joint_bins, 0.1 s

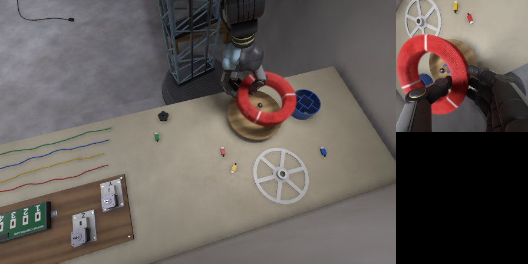R joints 39 52 15 131 -2 -13 116, 534 -161 165, 26 9 -96, -77 -57 -27, 31, tips 0 -30 176, 30 19 178, 0 25 178, -30 21 177. Torso joints 817. Base. Camera 774 -499 726, -29 20 -94, 51 86 2

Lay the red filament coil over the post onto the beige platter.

129 130 128 127 128 127 128 28 128 128 128 128 128 128 128 128 128 128 128 128 127 128 128 128
